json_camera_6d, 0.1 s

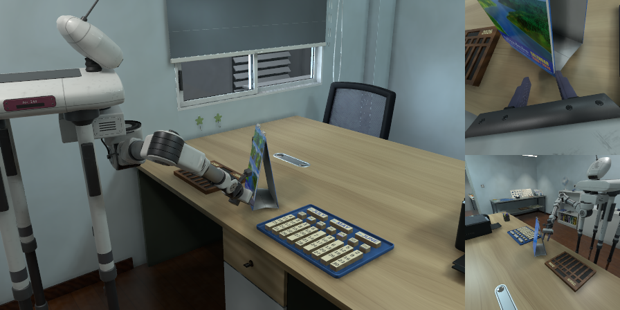R 53 182 1733, 34 38 86, 84 29 -46, 50. Base. Camera 1558, -3 -94 -34
{"arm": {"position": [0.053, 0.182, 1.733], "rotation": [0.419, -0.880, 0.221, 0.842, 0.287, -0.456], "gripper": 0.050}, "base": [0.000, 0.000, 0.000]}

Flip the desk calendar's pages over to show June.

{"arm": {"position": [0.054, 0.183, 1.735], "rotation": [0.422, -0.880, 0.220, 0.840, 0.288, -0.460], "gripper": 0.050}, "base": [0.000, 0.000, 0.000]}
